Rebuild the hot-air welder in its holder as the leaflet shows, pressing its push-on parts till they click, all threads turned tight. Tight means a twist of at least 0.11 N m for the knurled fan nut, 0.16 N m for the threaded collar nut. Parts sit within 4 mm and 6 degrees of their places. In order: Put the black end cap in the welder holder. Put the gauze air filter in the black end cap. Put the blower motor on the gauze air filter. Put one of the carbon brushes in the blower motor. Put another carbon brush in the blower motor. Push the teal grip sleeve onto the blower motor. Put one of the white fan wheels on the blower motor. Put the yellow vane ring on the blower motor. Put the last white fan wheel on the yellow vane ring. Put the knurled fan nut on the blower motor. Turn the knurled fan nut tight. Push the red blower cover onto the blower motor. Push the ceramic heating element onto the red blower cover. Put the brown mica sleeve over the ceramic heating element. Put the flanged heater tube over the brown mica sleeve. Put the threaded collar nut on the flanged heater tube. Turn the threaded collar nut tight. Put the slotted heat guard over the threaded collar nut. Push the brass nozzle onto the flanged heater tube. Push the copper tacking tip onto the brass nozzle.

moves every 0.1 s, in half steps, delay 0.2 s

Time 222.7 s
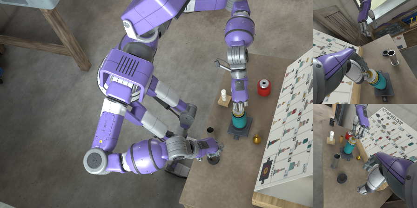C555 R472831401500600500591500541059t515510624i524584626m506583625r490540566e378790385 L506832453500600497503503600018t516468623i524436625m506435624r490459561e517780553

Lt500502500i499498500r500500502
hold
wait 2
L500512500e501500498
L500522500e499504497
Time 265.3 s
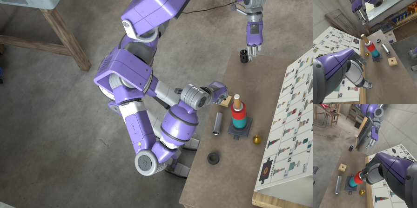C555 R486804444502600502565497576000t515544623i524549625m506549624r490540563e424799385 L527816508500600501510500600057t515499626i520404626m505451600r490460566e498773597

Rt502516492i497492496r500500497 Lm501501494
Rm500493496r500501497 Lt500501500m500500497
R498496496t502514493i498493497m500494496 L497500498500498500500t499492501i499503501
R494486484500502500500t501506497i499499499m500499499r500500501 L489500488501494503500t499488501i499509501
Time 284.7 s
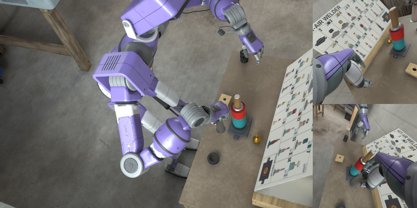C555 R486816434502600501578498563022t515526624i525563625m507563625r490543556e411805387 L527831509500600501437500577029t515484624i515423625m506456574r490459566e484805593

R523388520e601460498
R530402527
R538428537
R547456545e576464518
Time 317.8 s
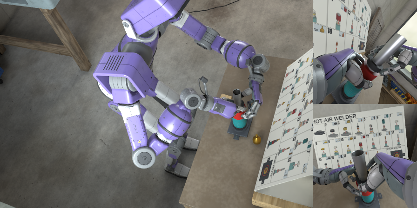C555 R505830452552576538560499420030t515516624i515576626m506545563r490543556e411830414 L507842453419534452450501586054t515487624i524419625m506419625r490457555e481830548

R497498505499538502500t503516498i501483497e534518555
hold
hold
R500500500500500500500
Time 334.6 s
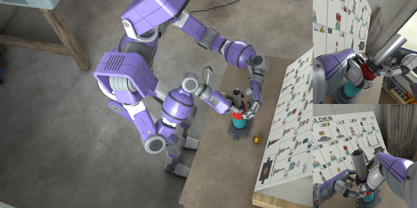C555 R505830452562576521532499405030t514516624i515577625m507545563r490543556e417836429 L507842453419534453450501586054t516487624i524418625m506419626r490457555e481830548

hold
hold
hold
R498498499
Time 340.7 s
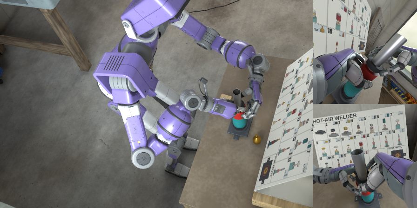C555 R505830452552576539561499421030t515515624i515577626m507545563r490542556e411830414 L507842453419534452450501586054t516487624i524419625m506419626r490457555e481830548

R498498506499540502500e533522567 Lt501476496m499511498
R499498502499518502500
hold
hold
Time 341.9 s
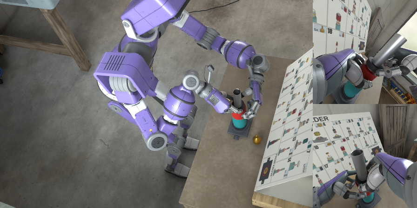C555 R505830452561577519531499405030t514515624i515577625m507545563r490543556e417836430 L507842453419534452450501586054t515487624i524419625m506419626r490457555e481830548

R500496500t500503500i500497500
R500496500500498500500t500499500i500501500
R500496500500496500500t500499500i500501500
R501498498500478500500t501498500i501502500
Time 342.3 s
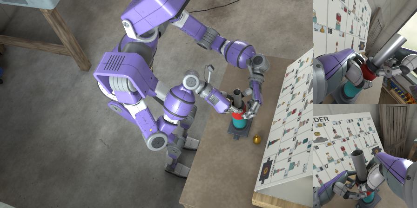C555 R505830452561577520532499405032t513514625i514578626m507545563r489543555e417836430 L507842453419534452450501586054t515487624i524419625m506419626r490457555e481830548

R503502495500456500500t501498500i501502500
R503504492499430502500t501495500i501506500m500499503r501499503e455450385
R504502493499410502500t501496500i500505500m500499507r501497506e455418355
R506500494500404500500t501498500i500503500m500498507r501498507e469398359
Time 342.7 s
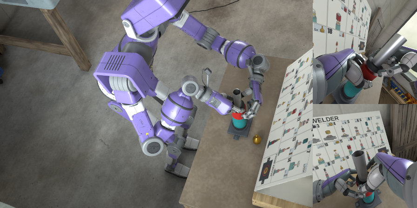C555 R505830452552577537559498419036t514511625i515581626m507545563r489543556e412831416 L507842453419534452450501586054t515487624i524418625m506419626r490457555e481830548

R506500494503406499500m500499507r500498506e490394382
R507498493503412499500m500500505r500500505e514404412
R511498490502416501500e535422442
R513500491502420501500e556452472
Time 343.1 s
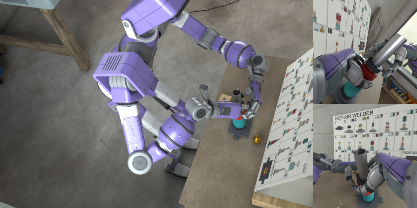C555 R505830452516577561597499476039t515509625i515584626m507543572r490540564e410811391 L507842453419534452450501586054t515487624i524419625m506419626r490457555e481830548

R514500497502416501500m500500501r500500501e577480499
R513500501502408501500e602500523
R513498506501400498500
R511500509501398498500
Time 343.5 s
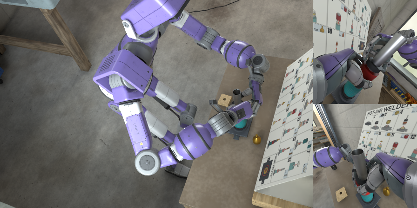C555 R506830451476577559593499537039t515509625i515584626m507543574r490540566e426805390 L507842453419534452450501586054t515487624i524419625m506419626r490457555e481830548

R507498512500396500500
R505500510499398502500
R505500510497416501500
R502500508497440501500e574460555
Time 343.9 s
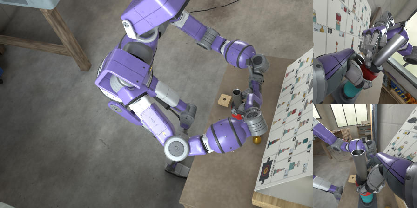C555 R507830452443577529542497591039t515509625i515584626m507543574r490540566e455801404 L507842453419534452450501586054t515487624i524419625m506419626r490457555e481830548

R500500504497468501500
R500500500
hold
hold
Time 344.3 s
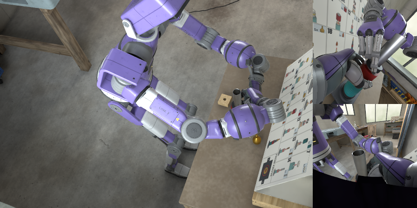C555 R507830453437577511515498599039t515509625i515584626m507543574r490540566e465795411 L507842453419534452450501586054t515487624i524419625m506419626r490457555e481830548

hold
hold
R500502500
hold
R500502500
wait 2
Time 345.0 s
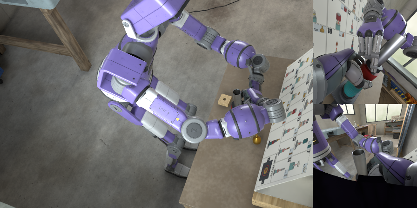C555 R507830452437577511516498599039t515509625i515584626m507543574r490540566e465796411 L507842453419534452450501586054t515487624i524419625m506419626r490457555e481830548

R500500500500498500500
Rt500504500i500496500
R500500500500500500500
R500500500500502500500
Rt500504500i500495500
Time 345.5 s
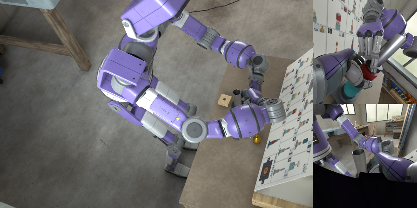C555 R507830452437577511515498599035t515512625i515581626m507543574r490540566e465796411 L507842453419534452450501586054t515487624i524419625m506419626r490457555e481830548

hold
Rt500503500i500495500
R500500500500510500500i500496499
R499500497500526500500t500510499i501489498m500500498r500500498
R498500492500548500500t501518497i502482496m500500497r500500497
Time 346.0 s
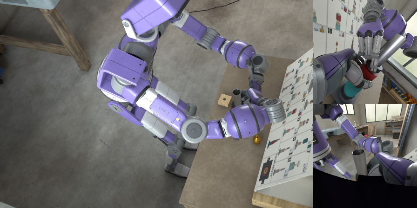C555 R507830453437577512517498599031t515514625i515578626m507543574r490540566e464796410 L507842453419534452450501586054t515487624i524419625m506419626r490457555e481830548

R497500491500570500500t501521496i502480496m500500497
R495500490502584501500t502521496i502479496m500500497r500500497e387528425
R492500490503590499500m500500497r500500497
R491500492501590498500m500500497
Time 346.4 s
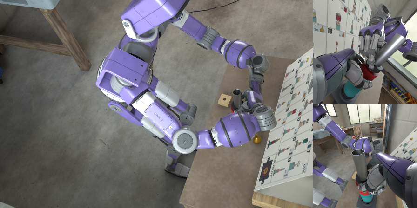C555 R507830452447577536555499584029t515516624i516576625m507543571r490540563e446802397 L507842453419534452450501586054t515487624i524418625m506419626r490457555e481830548

R490500494500592500500m500500497r500500497
R489500495502588501500
R489500498503580499500m500500497r500501497
R490500501501572498500
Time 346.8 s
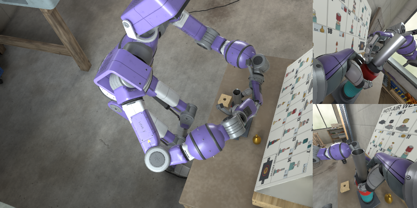C555 R506830452480577560595500531029t515516624i516576625m507543567r490540560e421802387 L507842453419534452450501586054t515487624i524418625m506419626r490457555e481830548

R492498502501558498500
R493498503503546499500i502478495m500501498r500501499
R493500503500546500500
R493500503500550500500
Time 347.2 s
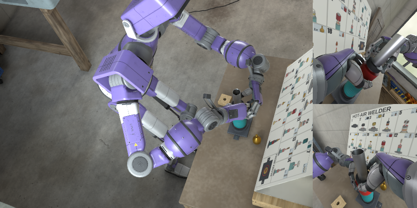C555 R506830452511577563599499484028t515517624i515577626m507543565r490541557e411804387 L507842453419534452450501586054t515487624i524419625m506419626r490457555e481830548

R495500504500552500500m500501499r499501499
R495500504500552500500
R495500504500554500500
R495500504500552500500
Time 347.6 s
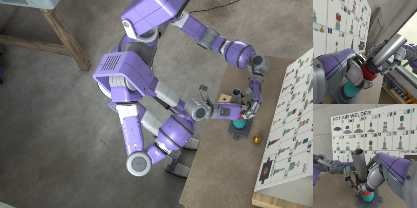C555 R505830452533577555586499449029t514517624i516577626m507545563r490543556e409816395 L507842453419534452450501586054t515487624i524419625m506419626r490457555e481830548

R497500505500554500500t505519496e526558574
R498500503498554499500
R498500503498554499500
R497500505499548502500t507520497
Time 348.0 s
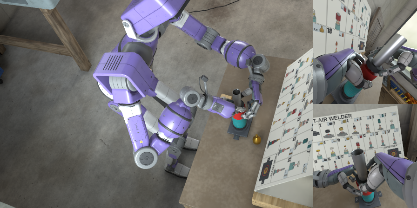C555 R505830452552576539561499421029t512517624i516577626m507545563r489543556e413828410 L507842453419534453450501587054t515487624i524418625m506419626r490457555e481830548

R498500503499528502500
Rt510520497
hold
R502500501
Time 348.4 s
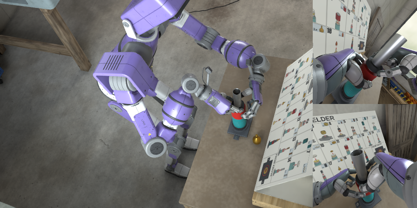C555 R505830452560576525539499408029t512517624i516576626m507545563r489543556e418833421 L507842454419534453450501587054t514487624i524418625m506418626r490457555e481830548

Rt506513498i500486497 Lt501484498i499508499m500508498
Rt501503500i500497500 Lt500496500i500502500m500502500
Rt500499500i500501500 Lt500501500i500499500m500499500
Rt500499500i501501500 Lt500501500i500499500m500499500
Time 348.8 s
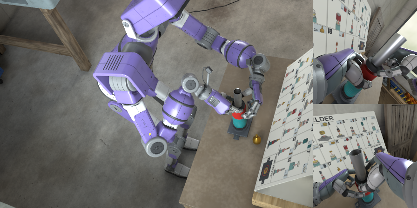C555 R505830452560577524539499408030t513516624i516577626m507545563r489543556e418833421 L507842454419534453450500587055t514487624i524418625m506418626r490457555e481830548

Rt501498500i501502500 Lt500502500i500498500m500498500
Rt500498500i500502500 Lt500502500i500498500m500497500
R501500498500494500500t501493500i499506500m500499503r500499502e500494486 Lt500507500i500493500m500494500r500501503
R502500497500478500500t502493500i499508499m500499507r501498506e487482458 Lt500511500i500489500m500490499r500501505
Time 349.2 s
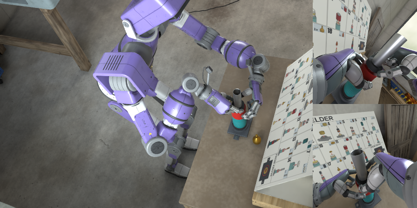C555 R505830452560577524538499408034t512514624i517580626m507545563r489543556e418833421 L507842453419534453450501586060t514490624i524416625m506416626r490457555e481830548

R503500495500458500500i499506499m500498507r501497507 Li500492500r500501505
R504500493500440500500i500502500m500499507r501498506 Lt501505500r500501505
R504500493500432500500m500500505r500500504e460426396 Lm500499500r500501505
R504500493500430500500t501500500i500499500r500500503e469414400 Lr500501504
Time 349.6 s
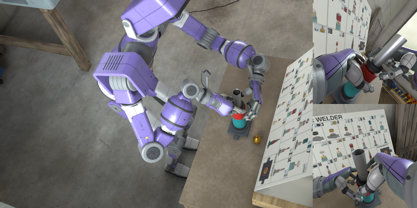C555 R505831452550577539563499422043t514507624i515587625m507543570r490540563e413826408 L507842453419534452449501586079t514500624i524406625m506406625r490458561e481830548

R503494492501442498500e481424422 Lr500501503
R495482485501466498500e486444448
R490474472499488502500
R485476450491496506500m500500501
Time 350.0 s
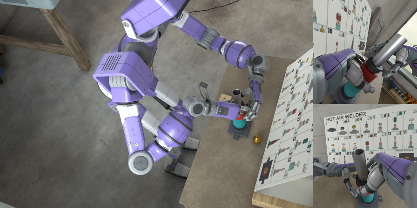C555 R505829451531577556588498453043t515507624i515586625m507544574r490540566e409811392 L507842453419534452449500586080t515500624i524406625m506406625r490460565e481830548

R483486427482496510500
R482494405471494515500
R482500395464492519500
R484504392458492521500
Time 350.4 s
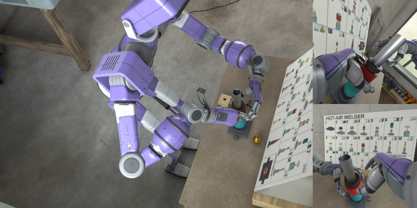C555 R501826436524585546590499456043t515507624i515586625m507544574r490540566e404799383 L507842453419534452450501586079t515500624i524406625m506406625r490460565e481830548

R484508395456492520500
R484512395458494518500
R484512402463494517500
R486510418470496514500
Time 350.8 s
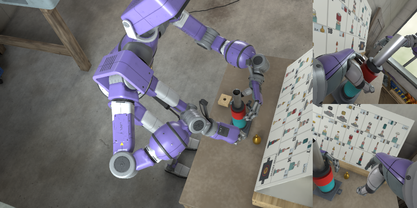C555 R497828411509598518592499461043t515507624i515586625m507544575r490540566e402787379 L507842453419534452450501586079t515500624i524406625m506406625r490460565e481830548

R490508434480496509500
R493506452487498506500
R495502471492500502500
R497502482
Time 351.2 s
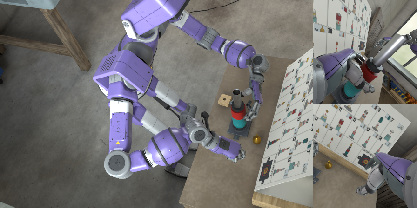C555 R494830396501600502593500464043t515507624i515586625m507544575r490540566e399783378 L507842453419534452450501586079t515500624i524406625m506406625r490460565e481830548

R498502492
R499500497499500502500
R500500500
hold
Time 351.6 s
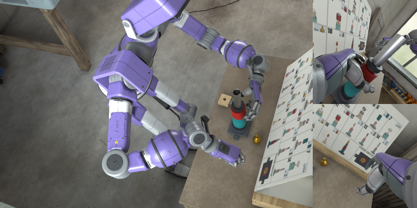C555 R494830393500600500593500464043t515507624i515586625m507544575r490540566e399782378 L507842453419534452450501586079t515500624i524406625m506406625r490460565e481830548

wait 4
L503498502
L515494510
L529488518
L539484525501500498500
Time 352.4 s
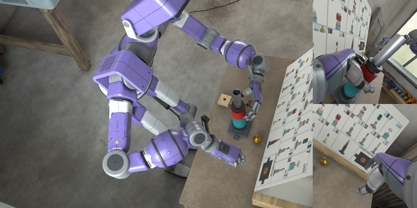C555 R494830393500600500593500464043t515507624i515586625m507544575r490540566e399783378 L508842454419534452450501586079t515500624i524406625m506406625r490460565e481830548

L538486537503502495500
L531494558506504487500
L522504581511508479500
L516508601516510468500
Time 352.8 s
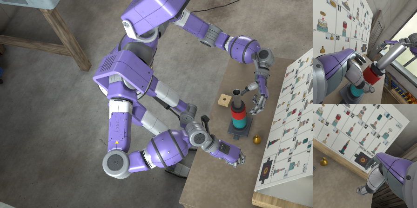C555 R494830393500600500593500464043t515507624i515586625m507544575r490540566e399783378 L515839461420537454450501587079t515500625i524406625m506406625r490460565e486826552

L511512612519514460500
L505516615522516455500
L502516611522516450500
L500516607521516449500
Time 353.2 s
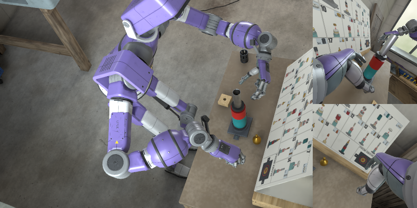C555 R494830393500600500593500464043t515507624i515586625m507544575r490540566e399783378 L519842483429562466458502591079t515500625i524406625m506406625r490460565e486821569

L498516606518516450500
L497518608516516449500
L496518609515516450500
L497520612514516452500
